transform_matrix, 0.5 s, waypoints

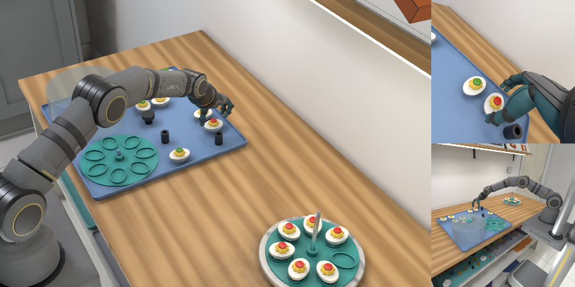R 646 280 48, -3 20 -98, 99 12 0, 61, tips 13 3 105, 20 76 106, 6 76 106. Base. Camera 11 -833 1021, 38 67 -64, 87 -50 0
matrix: -0.121 0.992 -0.030 0.646 0.971 0.124 0.204 0.280 0.206 -0.004 -0.978 0.048; gripper: 0.061; thumb: 0.013 0.003 0.105; index: 0.020 0.076 0.106; middle: 0.006 0.076 0.106
base: 0.000 0.000 0.000

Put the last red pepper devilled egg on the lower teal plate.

matrix: -0.121 0.992 -0.030 0.646 0.971 0.125 0.204 0.279 0.207 -0.005 -0.978 0.030; gripper: 0.062; thumb: 0.013 0.002 0.105; index: 0.020 0.077 0.106; middle: 0.006 0.077 0.106
